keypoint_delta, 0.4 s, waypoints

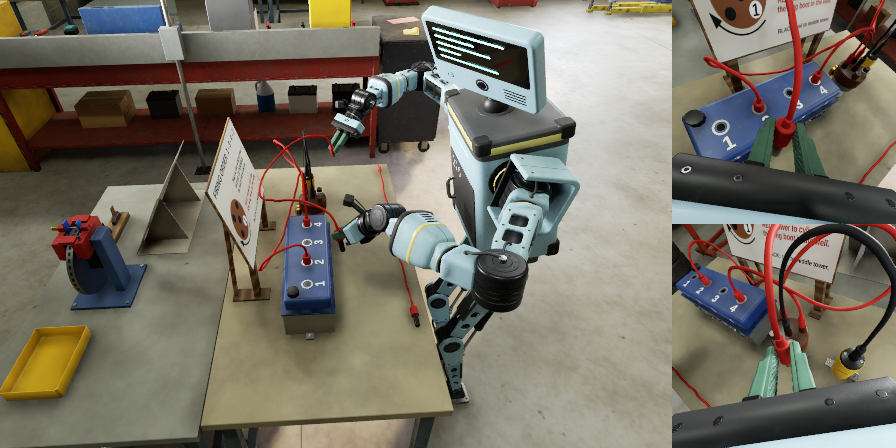R -18 793 1388, -54 64 -55, -72 0 70, 16. L -1 796 917, -57 66 49, 65 0 76, 23. Base. Camera 1083, -1 64 77, 100 1 0

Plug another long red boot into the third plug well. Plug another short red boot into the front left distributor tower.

R465595432471446484492446462 L426574579452448498483448531
